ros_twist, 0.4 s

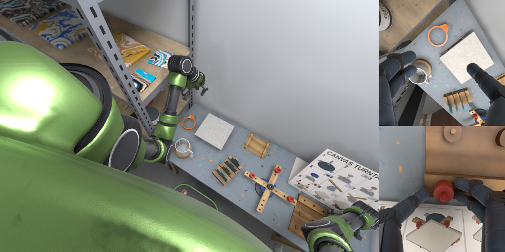R 452 -653 39, 0 0 -100, -16 99 0, 38, tips 0 -28 145, 12 27 147, -12 27 147. L 537 290 335, 5 9 -99, 71 -71 -3, 74, tips 0 46 145, 12 -45 147, -12 -45 147. Base. Camera 88 32 979, 39 25 -89, 53 -85 0

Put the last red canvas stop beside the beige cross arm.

right_twist: {linear: {x: 0.000, y: 0.000, z: 0.001}, angular: {x: 0.00, y: 0.00, z: 0.00}}
right_gripper: {position: 0.028}
right_thumb: {thumb_x: 0.000, thumb_y: 0.011, thumb_z: 0.000}
right_index: {index_x: 0.000, index_y: -0.015, index_z: 0.000}
right_middle: {middle_x: 0.000, middle_y: -0.013, middle_z: 0.000}
left_twist: {linear: {x: 0.000, y: 0.000, z: 0.000}, angular: {x: 0.00, y: 0.00, z: 0.00}}
left_gripper: {position: 0.074}
left_thumb: {thumb_x: 0.000, thumb_y: 0.000, thumb_z: 0.000}
left_index: {index_x: 0.000, index_y: 0.000, index_z: 0.000}
left_middle: {middle_x: 0.000, middle_y: 0.000, middle_z: 0.000}
cmd_vel: {linear: {x: 0.000, y: 0.000}, angular: {z: 0.000}}
